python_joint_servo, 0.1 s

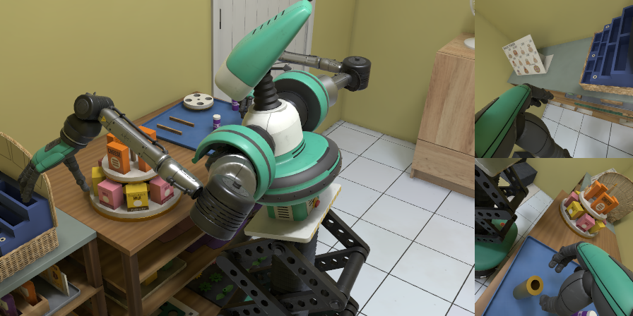R joints 99 115 -85 117 128 -83 -78, 309 -408 890, -3 0 -100, 19 98 -1, 47, tips 15 16 125, 24 78 125, 7 77 125, -10 40 66, -22 39 60. L joints 73 123 -31 120 95 -82 44, 359 490 1089, -1 0 -100, -81 -59 1, 96, tips 15 12 123, 21 -106 124, 4 -106 125, -13 -107 122, -28 -104 102. Torso joints 165. Base. Camera -412 1175 1753, 38 -77 -52, -89 -45 2
right.servo_j([1.727, 2.001, -1.484, 2.047, 2.236, -1.455, -1.357])
right.gripper.move(0.047)
right.move_thumb(0.015, 0.016, 0.125)
right.move_index(0.024, 0.078, 0.125)
right.move_middle(0.007, 0.077, 0.125)
right.move_ring(-0.010, 0.040, 0.066)
right.move_little(-0.022, 0.039, 0.060)
left.servo_j([1.274, 2.146, -0.547, 2.102, 1.664, -1.436, 0.774])
left.gripper.move(0.096)
left.move_thumb(0.015, 0.012, 0.123)
left.move_index(0.021, -0.106, 0.124)
left.move_middle(0.004, -0.106, 0.125)
left.move_ring(-0.013, -0.107, 0.122)
left.move_little(-0.028, -0.104, 0.102)
torso.move(0.165)
base.move(0.000, 0.000, 0.000)

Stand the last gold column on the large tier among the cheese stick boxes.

right.servo_j([1.724, 2.104, -1.516, 2.099, 2.231, -1.389, -1.371])
right.gripper.move(0.046)
right.move_ring(-0.011, 0.040, 0.066)
right.move_little(-0.021, 0.039, 0.060)
left.servo_j([1.272, 2.145, -0.547, 2.103, 1.662, -1.435, 0.775])
